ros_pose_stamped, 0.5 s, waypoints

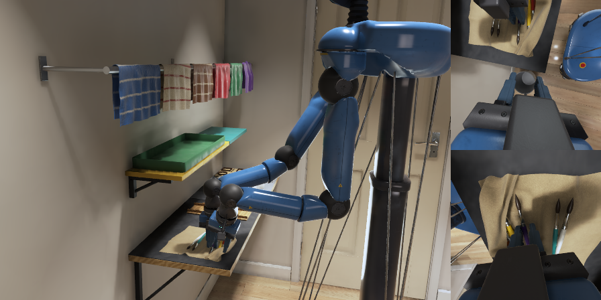R 496 70 778, 0 -1 -100, 100 5 0, 17. L 429 226 856, 25 -32 -91, -96 2 -27, 41. Base. Camera 106 1441 1468, 24 -95 -22, -97 -25 2
right_pose: {position: {x: 0.4963, y: 0.0700, z: 0.7782}, orientation: {x: 0.689, y: 0.725, z: -0.002, w: 0.003}}
right_gripper: {position: 0.0170}
left_pose: {position: {x: 0.4292, y: 0.2264, z: 0.8559}, orientation: {x: 0.669, y: -0.714, z: 0.207, w: 0.016}}
left_gripper: {position: 0.0405}
base: {forward: 0.0000, left: 0.0000, turn_left: 0.000}

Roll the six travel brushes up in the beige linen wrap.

right_pose: {position: {x: 0.4966, y: 0.0698, z: 0.7752}, orientation: {x: 0.687, y: 0.726, z: -0.001, w: 0.001}}
left_pose: {position: {x: 0.4293, y: 0.2265, z: 0.8558}, orientation: {x: 0.669, y: -0.714, z: 0.207, w: 0.016}}
